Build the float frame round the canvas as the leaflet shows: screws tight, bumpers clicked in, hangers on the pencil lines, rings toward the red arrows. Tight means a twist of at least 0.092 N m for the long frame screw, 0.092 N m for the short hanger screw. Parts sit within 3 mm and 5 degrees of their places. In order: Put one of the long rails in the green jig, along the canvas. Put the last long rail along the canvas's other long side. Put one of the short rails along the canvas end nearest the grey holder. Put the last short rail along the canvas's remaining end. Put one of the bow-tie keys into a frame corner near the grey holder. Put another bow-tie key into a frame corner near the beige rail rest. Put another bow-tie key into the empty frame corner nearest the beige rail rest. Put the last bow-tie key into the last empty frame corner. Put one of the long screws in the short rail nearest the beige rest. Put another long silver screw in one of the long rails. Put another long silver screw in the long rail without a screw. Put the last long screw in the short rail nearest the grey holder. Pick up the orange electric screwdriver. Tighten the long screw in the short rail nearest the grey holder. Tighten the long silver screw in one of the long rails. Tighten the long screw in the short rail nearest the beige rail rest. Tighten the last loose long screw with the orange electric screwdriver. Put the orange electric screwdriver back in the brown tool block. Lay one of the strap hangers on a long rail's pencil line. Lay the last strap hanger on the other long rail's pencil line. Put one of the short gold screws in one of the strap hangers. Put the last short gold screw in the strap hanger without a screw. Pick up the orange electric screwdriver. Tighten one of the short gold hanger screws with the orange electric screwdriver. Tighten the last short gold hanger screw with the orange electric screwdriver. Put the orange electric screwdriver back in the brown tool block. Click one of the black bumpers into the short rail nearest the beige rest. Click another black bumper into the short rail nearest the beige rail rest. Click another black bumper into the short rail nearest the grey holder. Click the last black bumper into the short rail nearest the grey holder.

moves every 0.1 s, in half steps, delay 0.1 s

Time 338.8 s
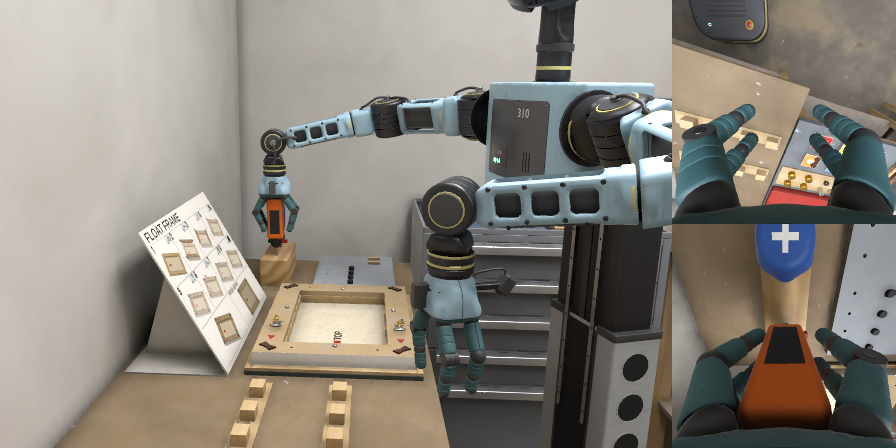C513 R460591656500600499600500494051t519473631i519540631m481540631r481474632e535520652 L533590441500600500523500403059t518538631i519462631m481462631r481538631e605522415

Rt500522493i500467493m500467493r500530487
Rt500532485i500451481m500451481r500545472
Rt500534483i500457480m500457480r500548467
Ri500459480m500460480
Rm500461481r500546468
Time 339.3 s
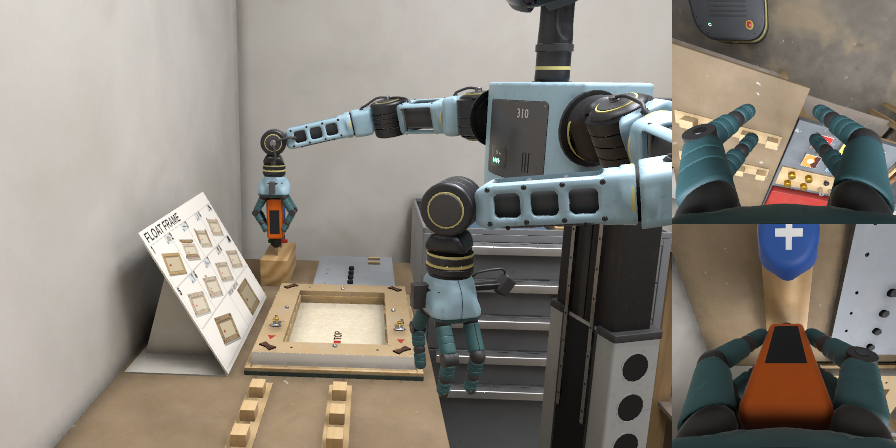C513 R460591656500600498600500494035t519477630i519528630m481527630r481479630e535520652 L533590441500600500523500403059t518538631i519462631m481462631r481538631e605522415

hold
hold
R506476502
R504454502
R504424502
R506406498
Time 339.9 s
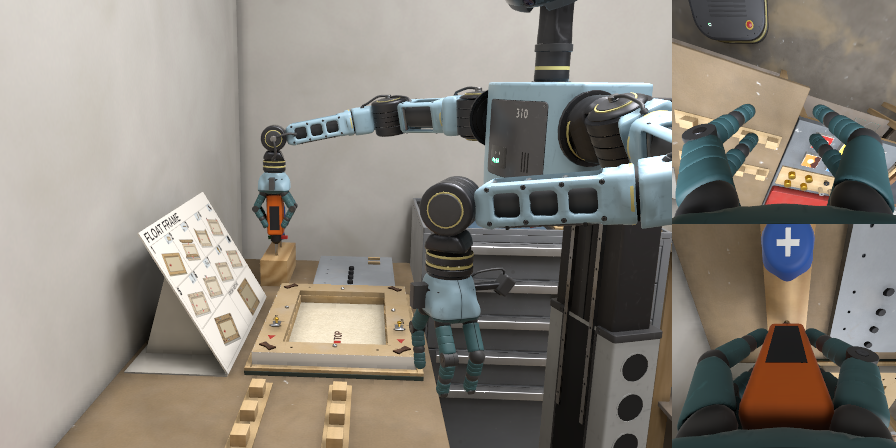C513 R460586656499600498600500494035t519477630i519529630m481527630r481479630e537518653 L533590441500600500523500403059t518538631i519462631m481462631r481538631e605522415

R513400487
R525408469
R549440432t499528487i500466486m500468486r500540475
R569470399t499526488i500468487m500470488r500538477
R584490374t499529486i500463484m500465485r500542473
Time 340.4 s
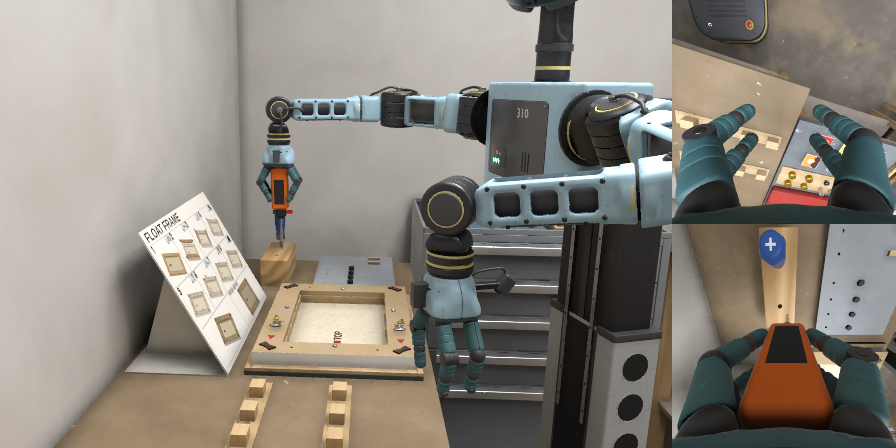C513 R465570650499600499600500494035t519477630i519529630m481527630r481479630e541514656 L533590441500600500523500403059t518538631i519462631m481462631r481538631e605522415

R592498365t500532483i500458480m500460480r500545468
R593502363
R593504363
R593504363498500498500
R593502363
